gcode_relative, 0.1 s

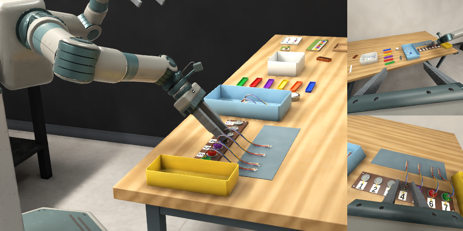R 429 -675 835, 47 -50 -73, -73 -68 0, 40. L 564 -4 1121, 27 -80 -54, -92 -38 11, 128. Camera -454 -1968 1492, 45 82 -35, 86 -50 -5

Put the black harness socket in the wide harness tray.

T1 G91 G1 X0.2 Y-0.1 Z-0.6 A0.0 B0.0 C0.0 S0.1
